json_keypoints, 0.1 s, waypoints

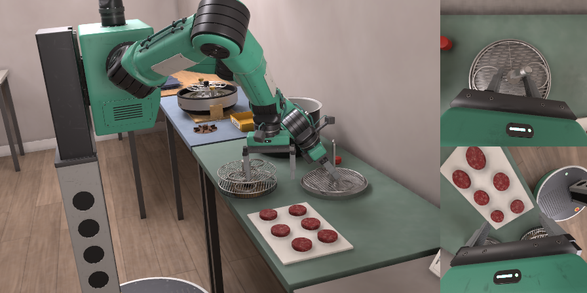R 389 -371 141, 0 -1 -100, -91 41 -1, 110. L 649 -247 52, 55 -13 -82, -24 -97 -1, 46. Base. Camera -40 -1515 677, 23 91 -34, 96 -28 -8
{"right": {"points": [388.8, -369.7, 261.0, 448.7, -397.2, 141.5, 329.8, -344.5, 140.6]}, "left": {"points": [582.9, -231.1, 150.5, 641.3, -278.9, 51.5, 657.3, -214.7, 52.0]}, "base": [0.0, 0.0, 0.000]}

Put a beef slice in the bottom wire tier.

{"right": {"points": [388.8, -370.0, 260.9, 448.7, -397.5, 141.4, 329.9, -344.9, 140.4]}, "left": {"points": [572.9, -228.0, 160.2, 631.6, -276.1, 61.5, 647.8, -212.0, 62.1]}, "base": [0.7, -0.2, -0.001]}
